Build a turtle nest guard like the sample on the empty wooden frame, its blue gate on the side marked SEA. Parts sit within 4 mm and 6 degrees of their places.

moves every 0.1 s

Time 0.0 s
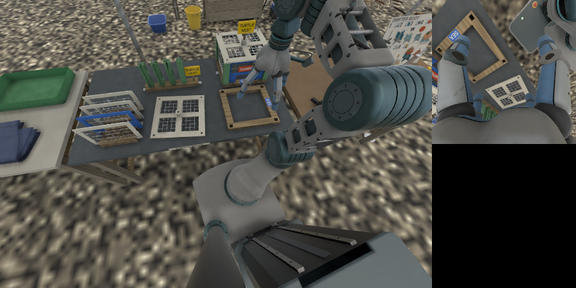C564 R547603360500600500406500466160t500407658i593500658m500593658r407500658e564547293

hold
R500497500
R500490500e501491500
R500482500e500482500
R499476500e501477500
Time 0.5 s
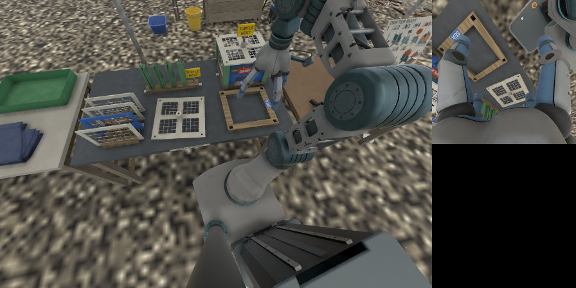C564 R547603360500600500406500466160t500407658i593500658m500593658r407500658e565548293

R500476500e501477500
R501481500e497479499
R500489500e497488499
hold
hold
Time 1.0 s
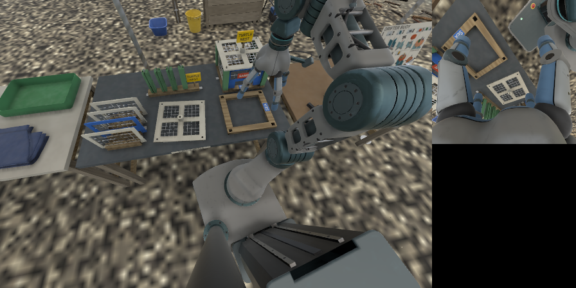C564 R547603360500600500406500466160t500407658i593500658m500593658r407500658e564547293

hold
hold
B500500501
B501500506
B502500515
B503500526
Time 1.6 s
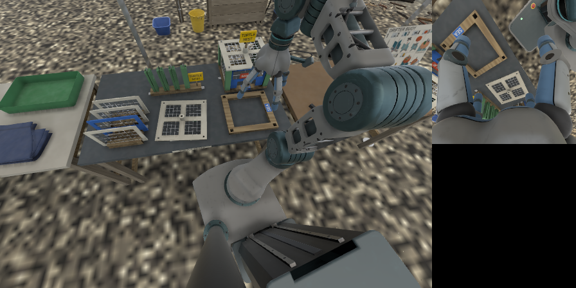C564 R547603360500600500406500466160t500407658i593500658m500593658r407500658e564547293

R499500500 B504500536
B505500545
B506500553
B507500559
R499500500 B508500565
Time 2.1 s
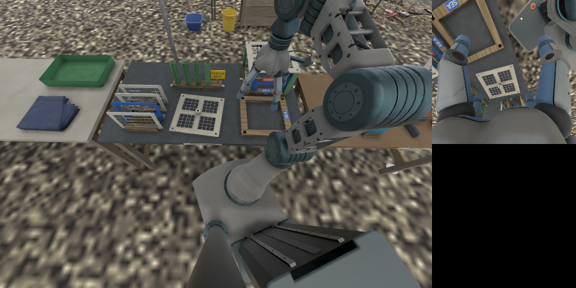C564 R547603360500600500406500466160t500407658i593500658m500593658r407500658e565547292

B509501570
B509501575
B509501577
B510501578
B510501578
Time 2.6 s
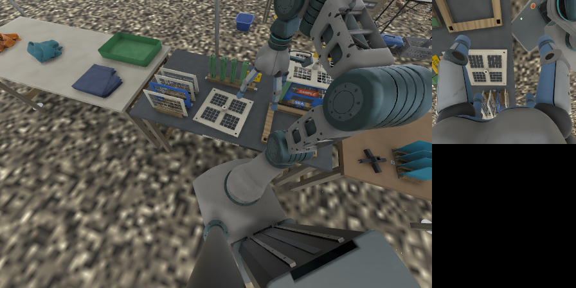C564 R547603360500600500406500466160t500407658i593500658m500593658r407500658e565547292

B509501577
B509501574
B509501570
B508501565
B507501559
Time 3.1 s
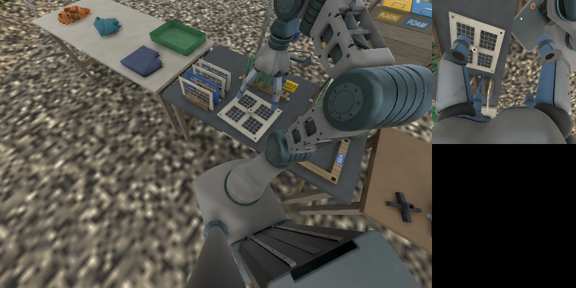C564 R547603360500600500406500466160t500407658i593500658m500593658r407500658e565547292

B506500551
B505500543
B504500535
R501500500 B503500526
B502500516
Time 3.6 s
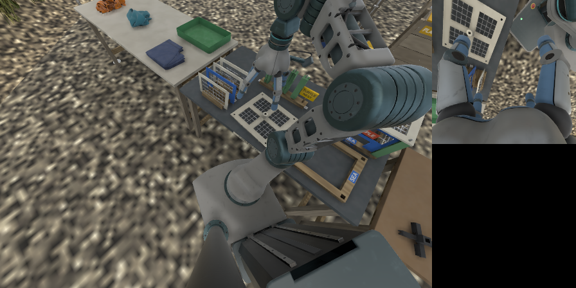C564 R547603360500600500406500466160t500407658i593500658m500593658r407500658e564547293

R501500500
B502500494
B506500483
B510500471
R500501501 B513500460
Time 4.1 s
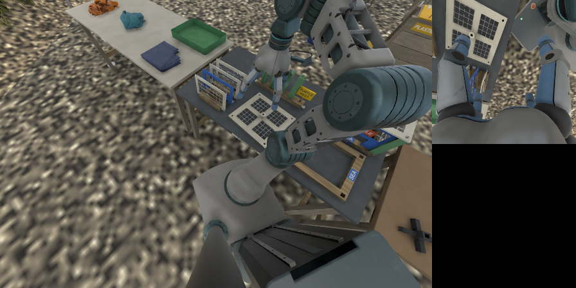C564 R547603360500600500406500466160t500407658i593500658m500593658r407500658e564547293

R501500500 B516499451
R501500500 B519499443
B522499436
B524499431
B525498426
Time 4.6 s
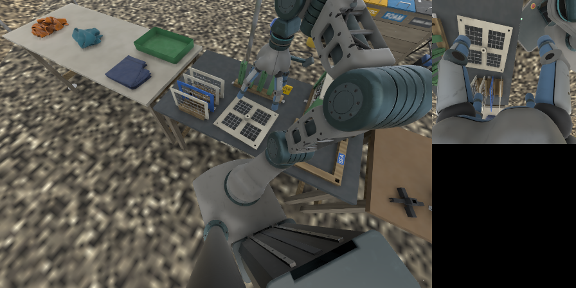C564 R547603360500600500406500466160t500407658i593500658m500593658r407500658e564547292

R501500500 B526498423
B526498423
R500500500 B526498425
B525498427
B524498432
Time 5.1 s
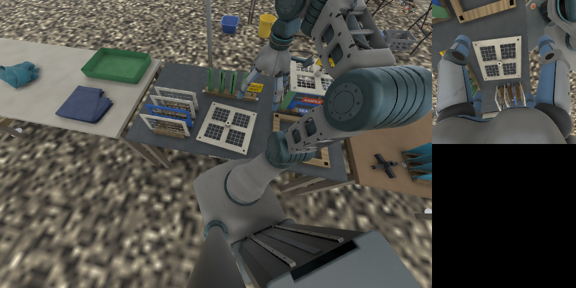C564 R547603360500600500406500466160t500407658i593500658m500593658r407500658e564547292

B521499439
B519499448
B516499456
B512499465
B508499476
